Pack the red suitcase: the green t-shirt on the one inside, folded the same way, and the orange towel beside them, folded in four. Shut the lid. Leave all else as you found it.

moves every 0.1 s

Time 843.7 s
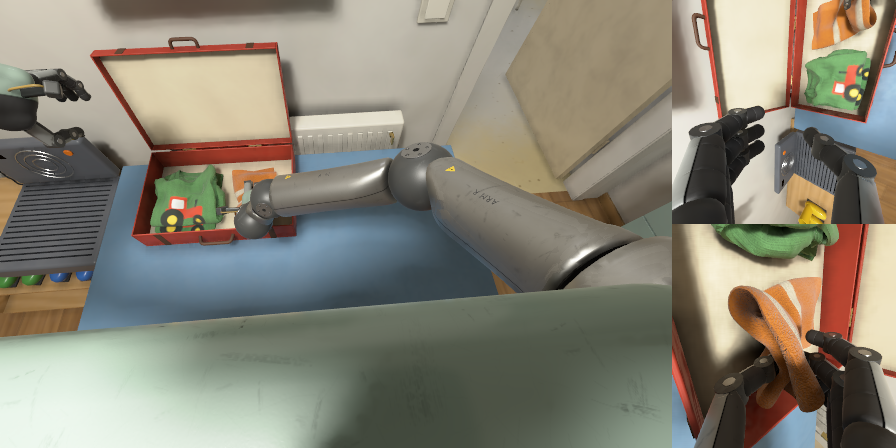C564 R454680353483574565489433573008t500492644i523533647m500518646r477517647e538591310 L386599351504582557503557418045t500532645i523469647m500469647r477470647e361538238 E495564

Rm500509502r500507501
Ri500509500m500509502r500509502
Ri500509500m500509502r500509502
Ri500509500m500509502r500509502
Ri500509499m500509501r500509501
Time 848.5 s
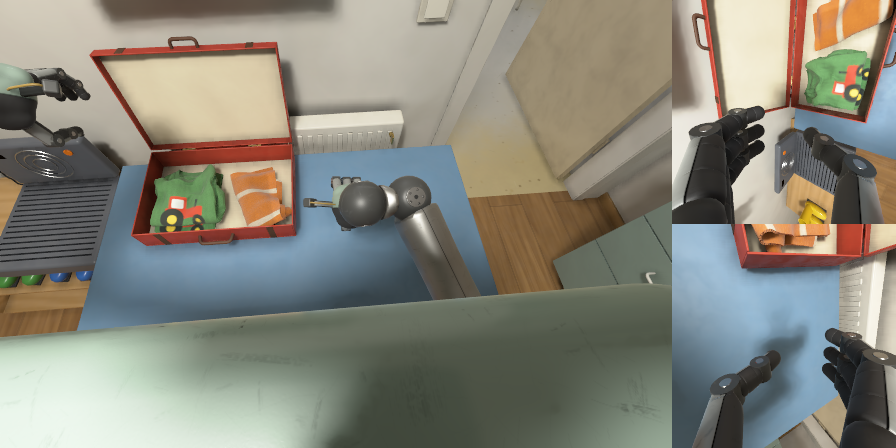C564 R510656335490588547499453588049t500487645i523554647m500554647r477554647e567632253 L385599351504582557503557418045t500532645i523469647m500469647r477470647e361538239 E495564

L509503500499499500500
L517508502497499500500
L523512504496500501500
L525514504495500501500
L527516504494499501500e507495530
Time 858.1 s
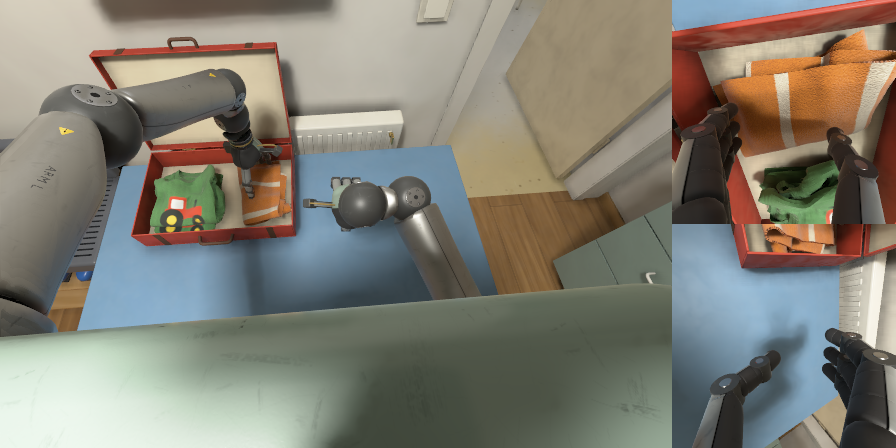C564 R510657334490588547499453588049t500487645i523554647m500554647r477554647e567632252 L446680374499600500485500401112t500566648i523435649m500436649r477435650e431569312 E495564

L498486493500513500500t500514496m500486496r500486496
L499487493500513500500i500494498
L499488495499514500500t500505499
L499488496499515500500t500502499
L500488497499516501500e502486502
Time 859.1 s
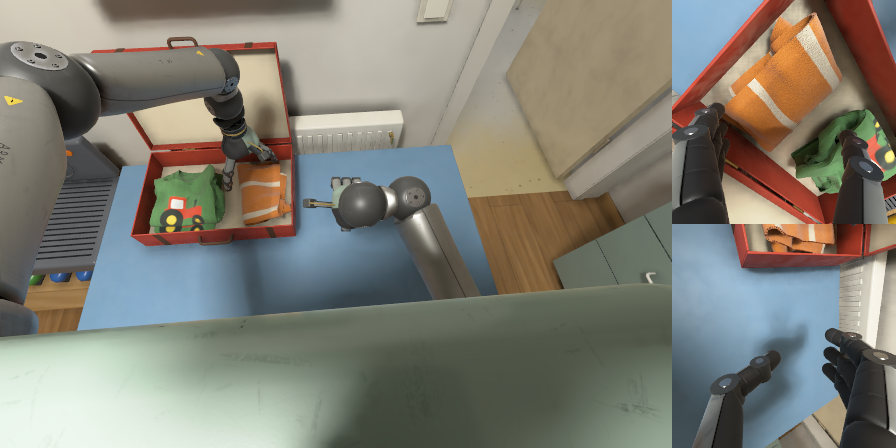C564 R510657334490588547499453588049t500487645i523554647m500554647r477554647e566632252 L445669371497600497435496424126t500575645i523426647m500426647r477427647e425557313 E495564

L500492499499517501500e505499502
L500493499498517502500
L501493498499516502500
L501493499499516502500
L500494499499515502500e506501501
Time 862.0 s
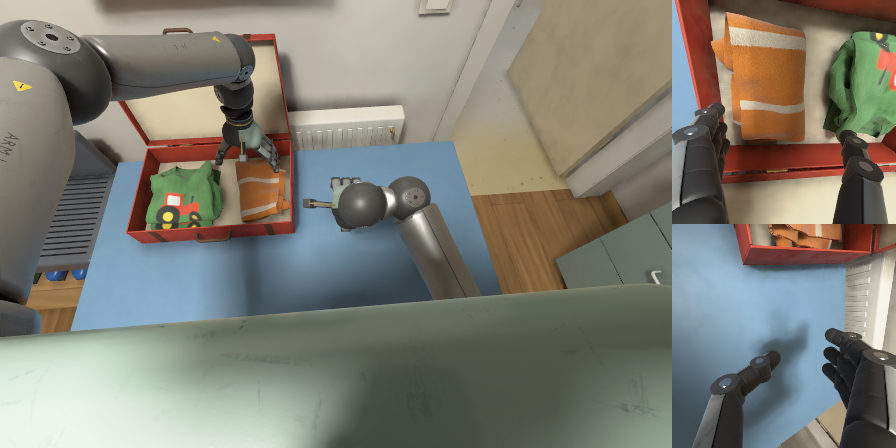C564 R510657334490588547499453588049t500487645i523554647m500554647r477554647e567632253 L445663373486599499401486491126t500575645i523426647m500426647r477427647e430553315 E495564

R501524499e505520505 L500523499e504525500
R501518499e495522498 L500518499e502522500
R500510499e489517495 L500509498e501514500
Re493507497
L500499499
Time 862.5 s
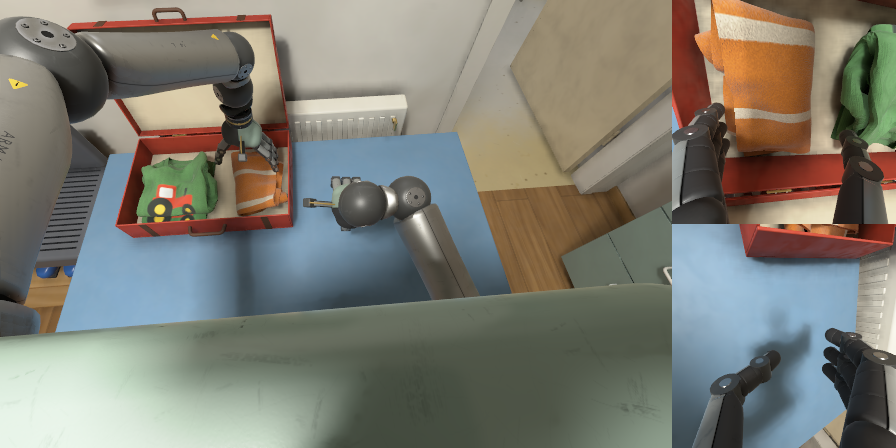C564 R510656334490588546499453588049t500487645i523554647m500554647r477554647e566632252 L445662373486599499401486491126t500575645i523426647m500426647r477427647e430552315 E495564

hold
hold
hold
L501503499
L501507499
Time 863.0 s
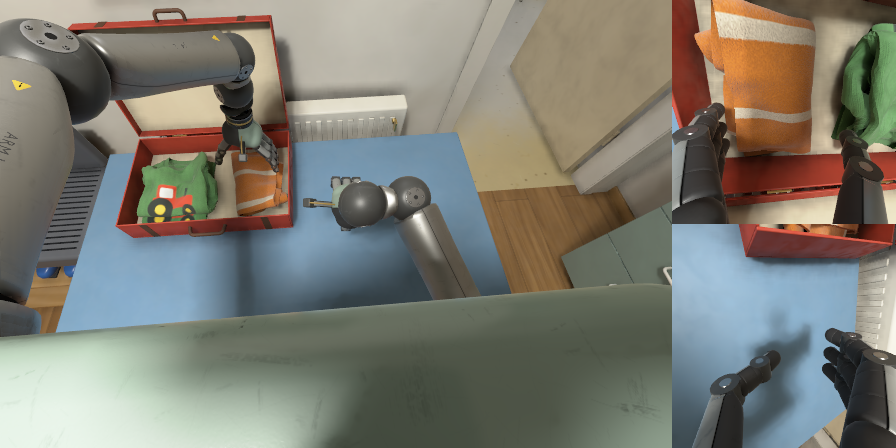C564 R510656334490588547499453588049t500487645i523554647m500554647r477554647e566632252 L446663373486599499401486491126t500575645i523426647m500426647r477427647e431553315 E495564

L502511500e508516499
L502513501e510519499
L502514500
L503513500
L502512500500500500500
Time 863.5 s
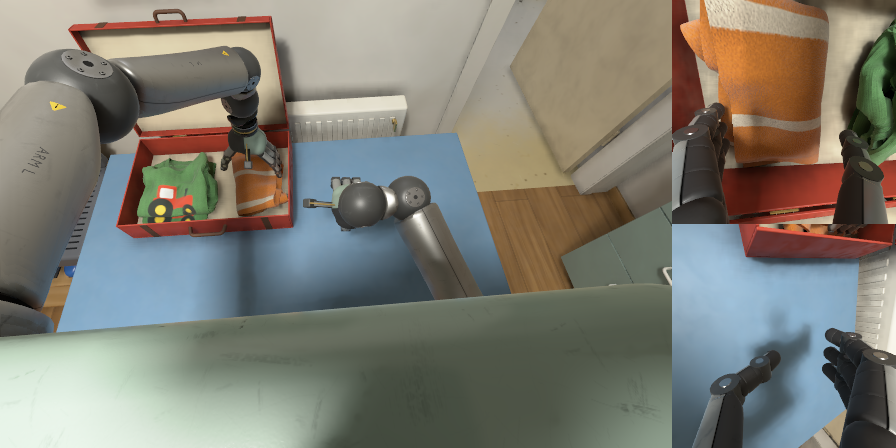C564 R510657334490588547499453588049t500487645i523554647m500554647r477554647e567632253 L447670374486599499401486491126t500575645i523426647m500426647r477427647e435561315 E495564

L502509500
L501504499
hold
hold
L499503499
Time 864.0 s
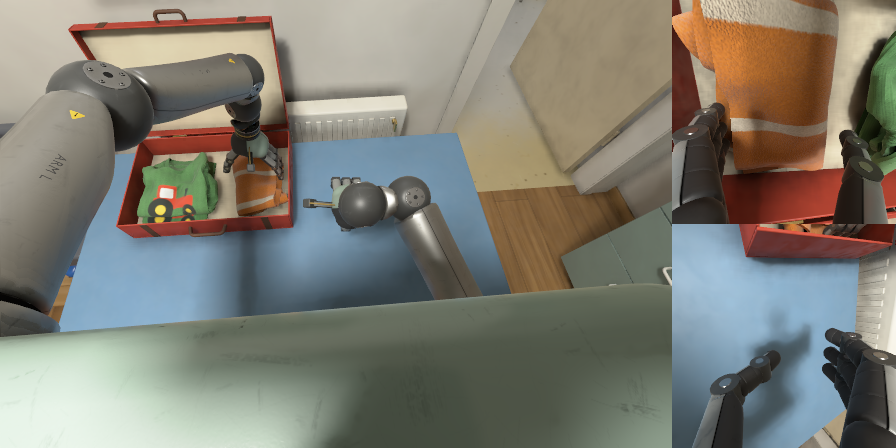C564 R510657334490588547499453588049t500487645i523554647m500554647r477554647e567632253 L447673375486599499401486491126t500575645i523426647m500426647r477427647e437563314 E495564

L499507499
L499506498
hold
hold
hold
L500501498
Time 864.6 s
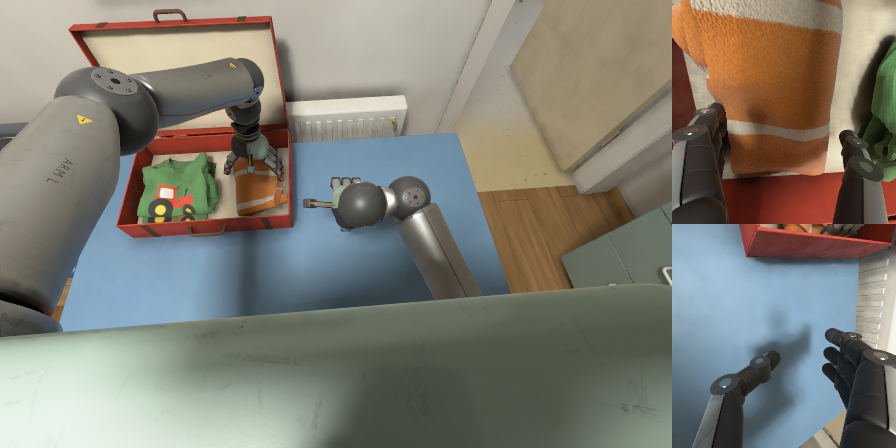C564 R510657334490588547499453588049t500487645i523554647m500554647r477554647e567632253 L447675375487599499401487491126t500575645i523426646m500426646r477426647e438565314 E495564

hold
Lr500499500
Lm500501500
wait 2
L500500500i500501501m500501501r500501500
L500500502
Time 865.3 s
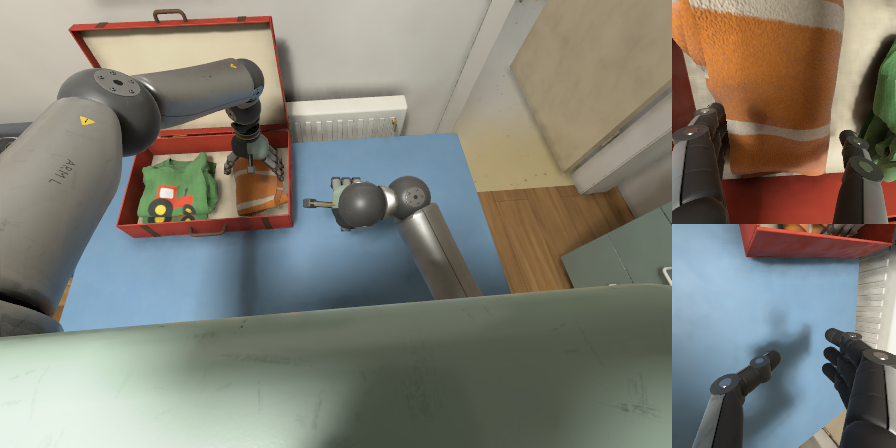C564 R510657334490588547499453588049t500487645i523554647m500554647r477554647e567632253 L447675375487599499401487491126t500576645i523425646m500426646r477425647e438565314 E495564

L500501504
L499501505
L499500505i500502500
L499500505
L499501505
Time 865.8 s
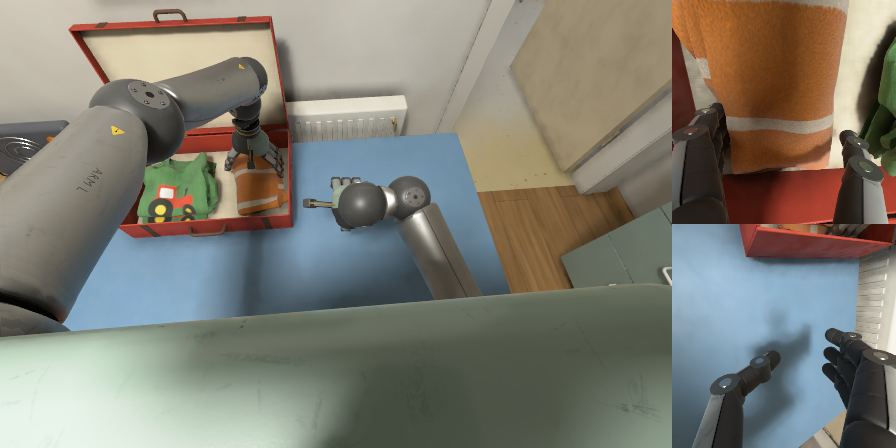C564 R510657334490588547499453588049t500487645i523554647m500554647r477554647e567632253 L446676379487599499401487491126t500576645i523426647m500426647r477426646e444568314 E495564

L500500505
L500500503
L500500502
R500499499 Lm500501500e514511496
hold
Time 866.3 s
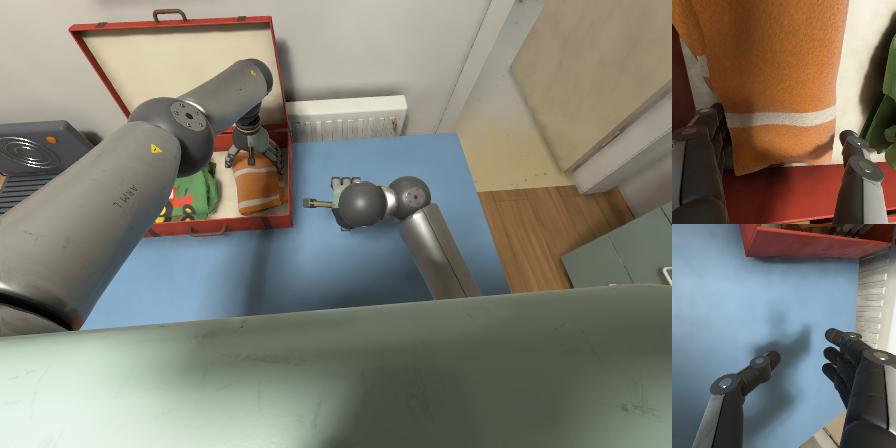C564 R510657334490588547499453588049t500487645i523554647m500554647r477554647e567632253 L446676381487599499401487491126t500576645i523427646m500426647r477426646e452573312 E495564

hold
hold
L500493497
L501487497i500500501
L501482496
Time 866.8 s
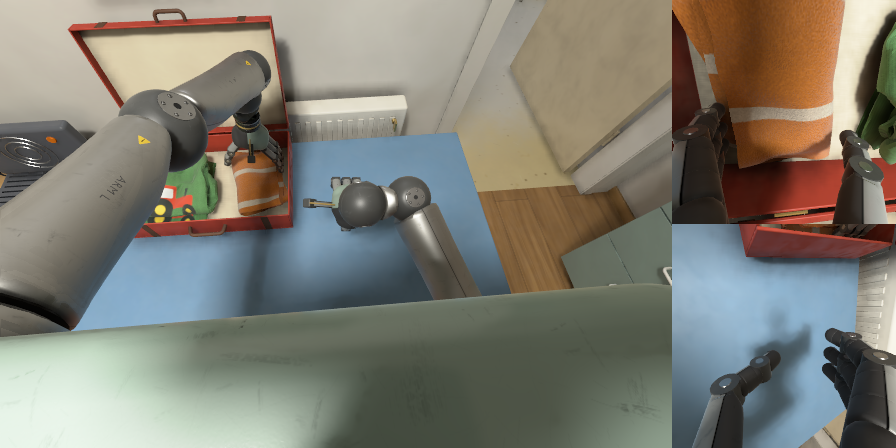C564 R510657334490588547499453588049t500487645i523554647m500554647r477554647e567632252 L447673381486599499401486491126t500576645i523426647m500426647r477426646e451571313 E495564

L500480493i500499500
L500476491m500499500
L500475488
L500474485
L500476483499499499500
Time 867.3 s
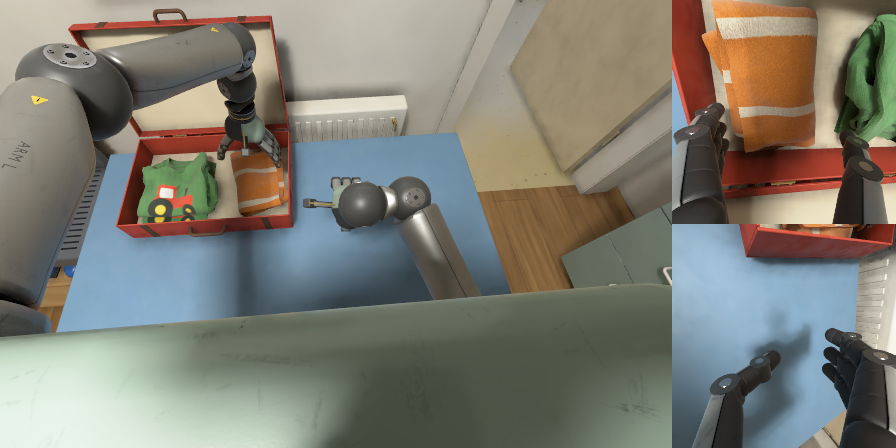C564 R510657334490588547499453588049t500487645i523554647m500554647r477554647e567632252 L447660376486599499401486491126t500576645i523426647m500425646r477426646e433559315 E495564

L498478482500495498500m500501500e472480497
L496479482500491497500e473479495
L492481482500490497500e473484493
L491483482500490497500e474487492
L490486483500491497500e475486492
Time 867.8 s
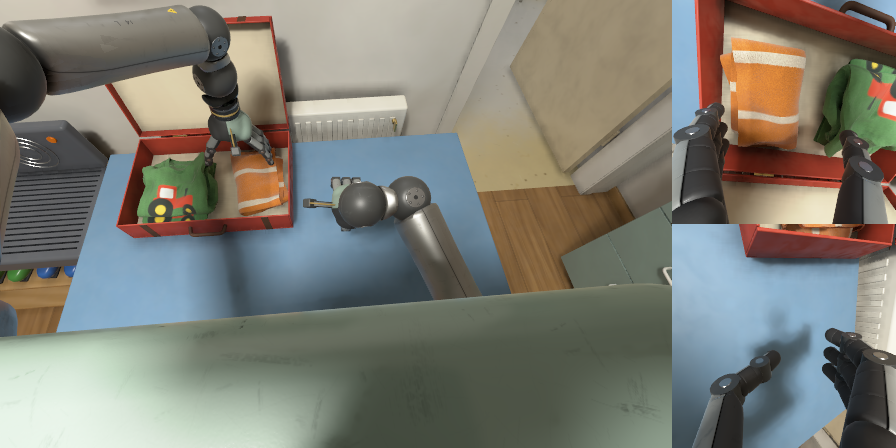C564 R510657334490588547499453588049t500487645i523554647m500554647r477554647e567632253 L444651368491600498403491477126t500576645i523426647m500426647r477426646e416549311 E495564

Re497501500 L490488483500492497500e476489490
L490490484500493497500e478493491
L492492488501494498500
L496497493500497499500
hold
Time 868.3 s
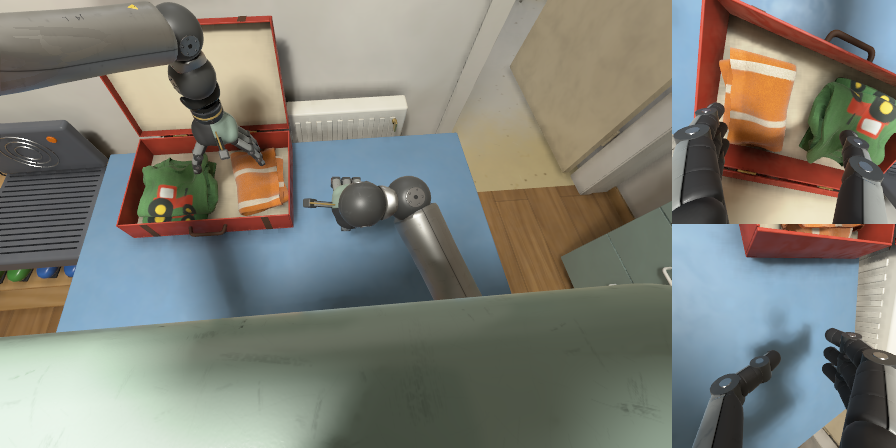C564 R510657334490588547499453588049t500487645i523554647m500554647r477554647e567632253 L440647361495600498406495466126t500576645i523426647m500426647r477426646e406545307 E495564

hold
hold
L501499498 E502498
E514482
E533454
E552428
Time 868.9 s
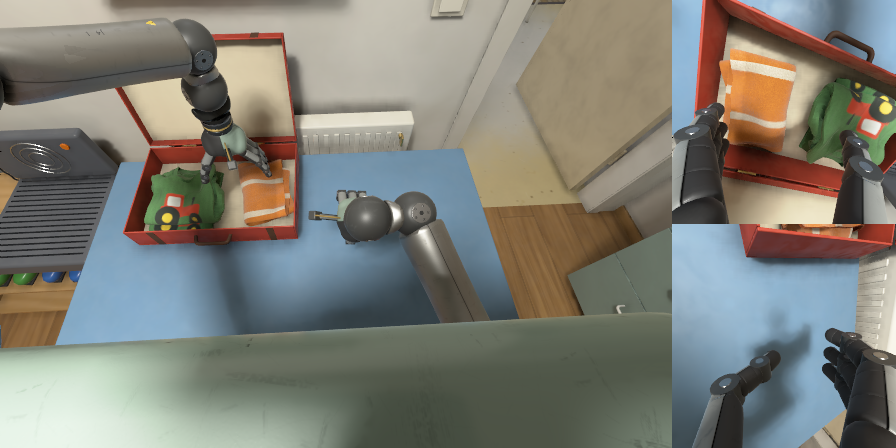C561 R515658333492588547503453588049t500487645i523554647m500554647r477554647e568634248 L446648363495600498405495470126t500576645i523426647m500426647r477426646e410546310 E498560

E560417
E552429
hold
hold
hold
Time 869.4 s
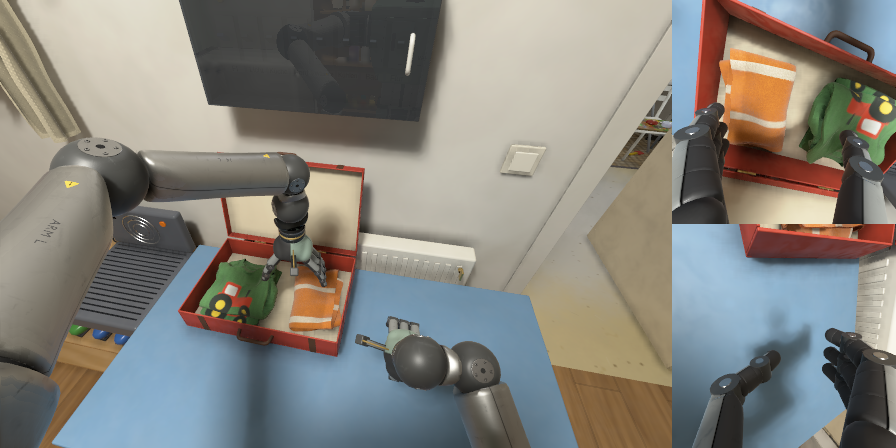C542 R538665323503588548523453585049t500487645i523554647m500554647r477554647e571641229 L478655368495600499400495493126t500576645i523426647m500426647r477426646e431553325 E512541

hold
hold
hold
hold
L499496499501497499500t500497500i500503500m500503500r500503500
L497492500502494497500t500493500i500507500m500506500r500507500
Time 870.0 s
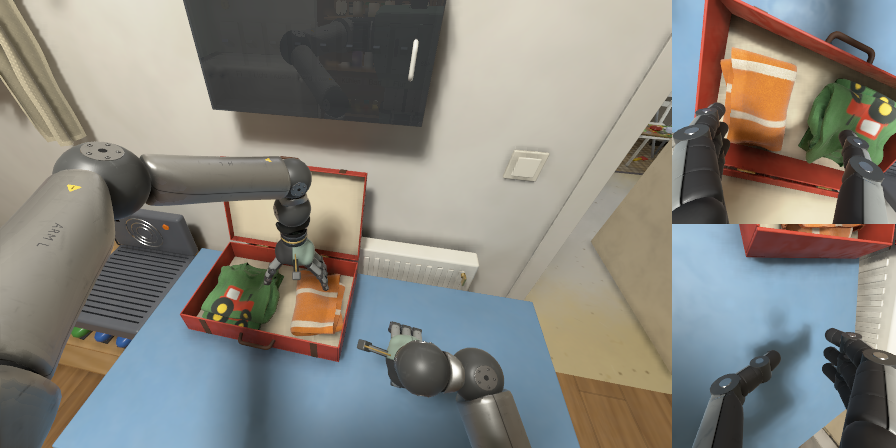C542 R539665323503588548524453585049t500487645i523554647m500554647r477554647e570641229 L479655368496600500401496490126t500574645i523428647m500428647r477428647e430553325 E512541

L496489501502493496500t500490500i500509500m500509500r500509500
L496489500502493495500t500489500i500510500m500510500r500510500
L497488500502492495500t500491500i500510500m500511500r500510500
L496487500503491495500t500492500i500510500m500511500r500511500
L496486502503490495500t500494500i500510500m500511500r500511500
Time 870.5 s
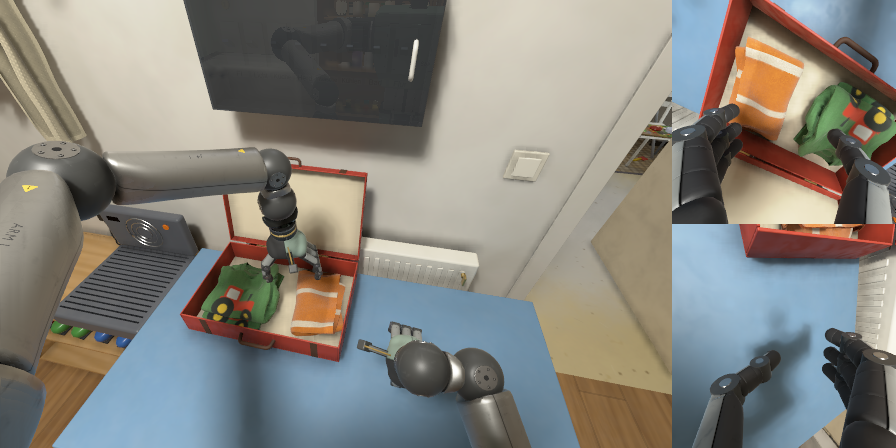C542 R539665323503588548524453585049t500487645i523554647m500554647r477554647e571641229 L477648369505600505403506475098t500560645i523443647m500445647r477444647e421552323 E512541

L495485502503489494500t500494500i500510500m500511500r500511500
L496484502503489494500t500494500i500510500m500511500r500511500
L495483503503489494500t500492500i500511500m500511500r500511500
L495482504504488493500t500491500i500511500m500511500r500512500
L494481504504487493500t500491500i500511500m500512500r500512500
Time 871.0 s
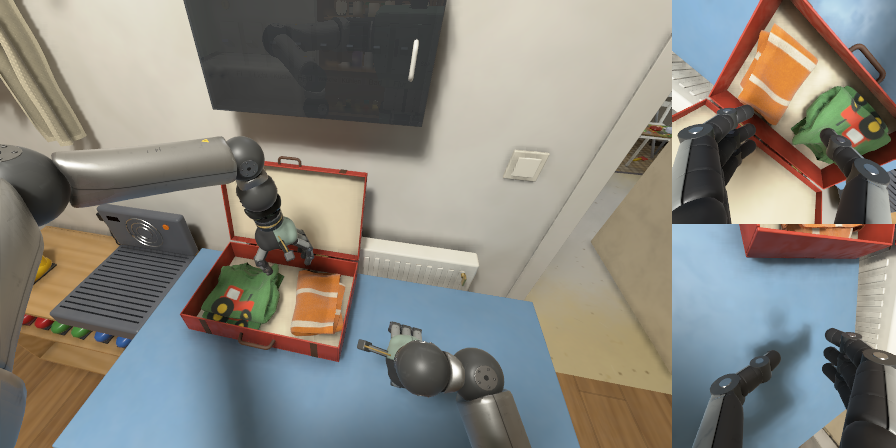C542 R539665323503588548524453585049t500487645i523554647m500554647r477554647e571641229 L474640372515598513412519456072t500551646i523459647m500461647r477461647e409551318 E512541

L495480504504487493500t500490500i500511500m500512500r500512500
L495481504504487493500t500490500i500511500m500505500r500505500
L494480505504486492500t500490500i500505500m500505500r500505500
L494479505504486492500t500491500i500505500m500504500r500504500
L494479506504486492500t500490500
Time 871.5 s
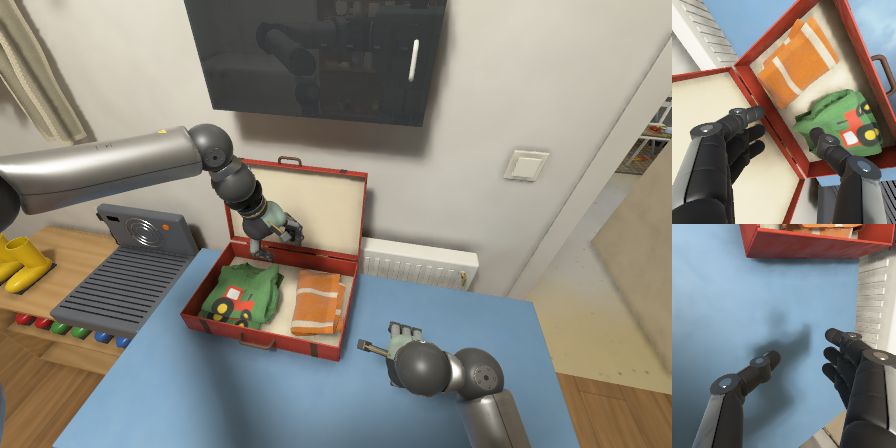C542 R539665323503588548524453585049t500487645i523554647m500554647r477554647e571641229 L471629375523594526430535437049t500538646i523470647m500471647r477471647e399550311 E512541

L495479506504487492500t500498499i500503499e487496490
L495479506505487493500t500493498i500505499m500504499r500504499
L495478507507488493500t500497500i500501500m500500499r500500499
L495479508509488494500t500498500m500501500r500501500
L496479510511489495500t500493499i500502500m500503500r500503500
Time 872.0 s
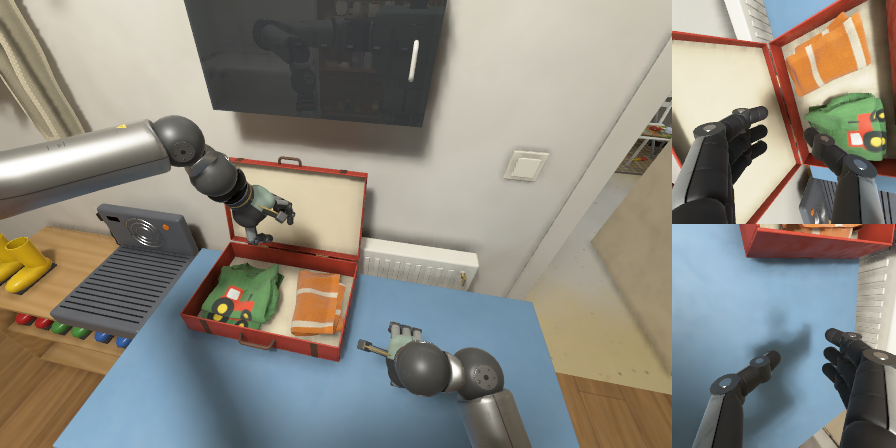C542 R539666323503588548524453585049t500487645i523554647m500554647r477554647e571641229 L468618380527586543452551429041t500532645i523473647m500473646r477473646e391549305 E512541

L497480512511490495500t500499500i500499500m500499500r500499500
L498480514510490495500t500498500r500498500
L498480514510490496500
L498481514510491496500
L499482515510491496500
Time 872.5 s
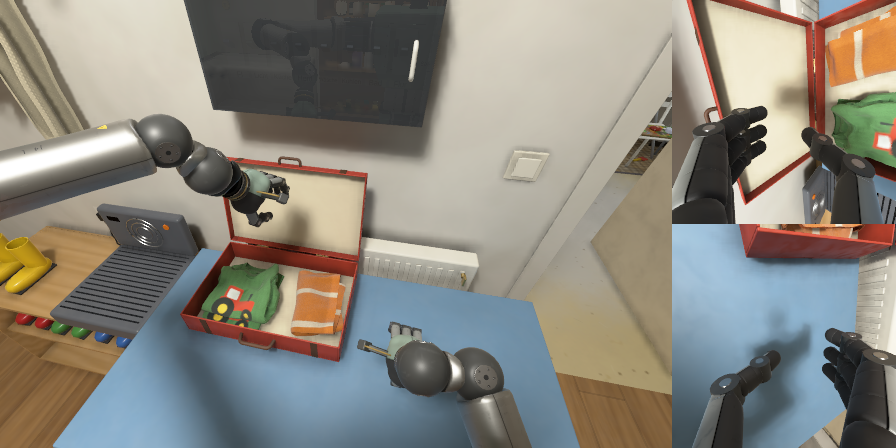C542 R539666323503588548524453585049t500487645i523554647m500554647r477554647e571641229 L466608389524574563469567433040t500530645i523472647m500472646r477472646e387550302 E512541

L499483515509491496500
L499483515508492496500
L499484514507493497500
L500485513507493497500e504497503
Re496501500 L500486511507494497500
